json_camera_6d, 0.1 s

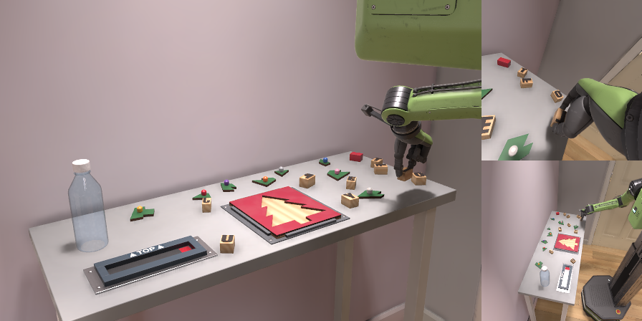R 410 21 1182, -2 89 46, 78 -27 56, 17, tips 15 24 124, 15 69 126, 6 44 63, -10 43 56. Base. Camera 491, -3 -94 -33
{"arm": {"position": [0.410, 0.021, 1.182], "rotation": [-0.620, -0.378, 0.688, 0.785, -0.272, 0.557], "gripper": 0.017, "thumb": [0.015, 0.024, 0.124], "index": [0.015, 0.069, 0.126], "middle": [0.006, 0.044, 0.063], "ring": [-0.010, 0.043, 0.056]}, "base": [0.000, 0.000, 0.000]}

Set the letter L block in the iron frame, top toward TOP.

{"arm": {"position": [0.410, 0.022, 1.182], "rotation": [-0.625, -0.371, 0.686, 0.780, -0.273, 0.563], "gripper": 0.002, "thumb": [0.016, 0.036, 0.122], "index": [0.017, 0.058, 0.123], "middle": [0.006, 0.044, 0.063], "ring": [-0.010, 0.043, 0.056]}, "base": [0.000, 0.000, 0.000]}
